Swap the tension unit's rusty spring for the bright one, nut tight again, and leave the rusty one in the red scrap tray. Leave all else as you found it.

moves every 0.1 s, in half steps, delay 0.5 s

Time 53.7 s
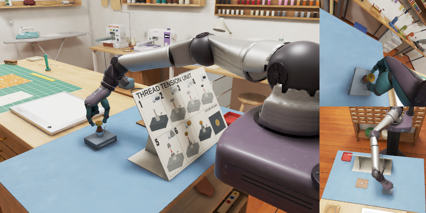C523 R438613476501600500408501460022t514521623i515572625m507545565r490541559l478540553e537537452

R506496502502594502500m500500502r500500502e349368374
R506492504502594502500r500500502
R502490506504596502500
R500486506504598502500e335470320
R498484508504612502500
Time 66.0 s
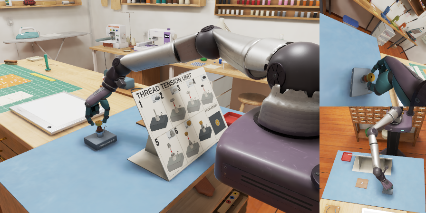C523 R438613476501600500402502482018t512524623i516569625m506545563r490543556l478541551e540530453

R504488506502596502500m500500502
R500486508504598502500m500500502l500500502
R498486506504606502500
R496484506506620502500r500500501l500500502e361526330
R496486504506634500500
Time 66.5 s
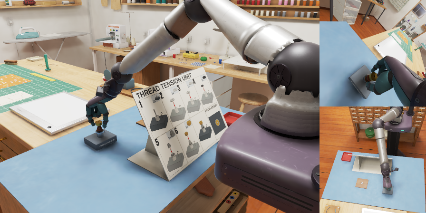C523 R439615475502600498413502549021t515521624i516572626m506543572r490539562l478540556e522502438

R496488502506642500500l501500501
R498494498504646498500t500504501i500495500l501500501
R498496494502646498500
R500500490502624498500t500504500i500495500
R502500488500582498500t500500499i500495500
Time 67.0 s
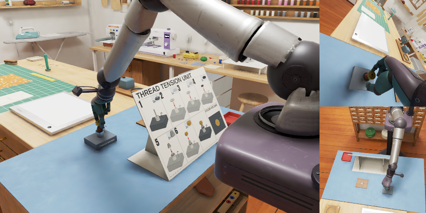C523 R439613477500600498467502594022t515521624i515572625m506543574r490540566l478539558e494499407

Ri499495500
Rt500499500i500495500
Rt500502500i500497499
Rt501507499i501492497m500500498r500500499l500500499
Rt501513497i502486495m500500497r500500497l500500497
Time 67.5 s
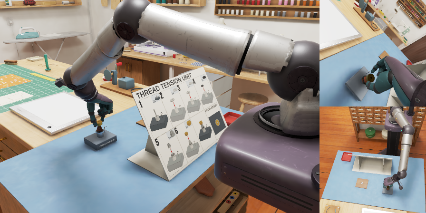C523 R438613477499600501550500586016t515524624i516567626m506543574r490540566l479539559e485516400

R500500498t501516496i502482494m500500497
R500500498500482500500m500500497r500500497
R500500498500450500500i503483495m500500497r500500497l501501498
R500498498500418500500m500500497l501501498
R500498498500396500500m500500497r500500497l501501498
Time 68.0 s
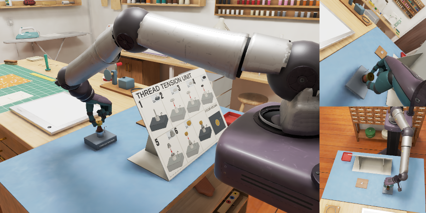C523 R439613476500600500557500582012t515527624i515565625m506543573r490540565l479540558e485519401

R500498496500386500500m500500497r500500497l500500498
R502500496500382500500
R502498494500400500500t497513496m500500497r500501497l500500498
R502494494500434502500
R500494494500464502500t492512497m500501497l500501498
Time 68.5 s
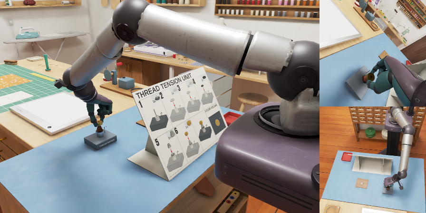C523 R438613477500600500527500596011t517528624i516564625m506543568r490540561l479541555e486510398

R506494498
Ri503483494r500501499
hold
hold
Rm500501500r499502499
